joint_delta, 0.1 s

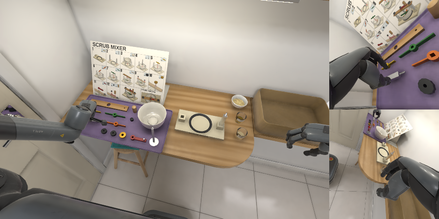R joints -62 128 10 97 11 38 57, 445 -400 183, 0 -1 -100, 47 88 -1, 35, tips 17 21 123, 26 72 125, 6 73 124, -13 41 67. L joints 40 84 -95 103 -4 -48 106, 499 460 62, 4 34 -94, -96 -24 -13, 12, tips 16 -26 124, 25 -66 125, 6 -44 75, -13 -40 66. Torso joints 804. Base. Head 11 53. Camera 123 14 711, 59 12 -80, 20 -98 0

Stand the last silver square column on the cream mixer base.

R498501501499502500500501t500500500i500500500m500500500r500500500 L490471500472487497506501t500501500i500500500m500500500r500500500 B500500500 E499500
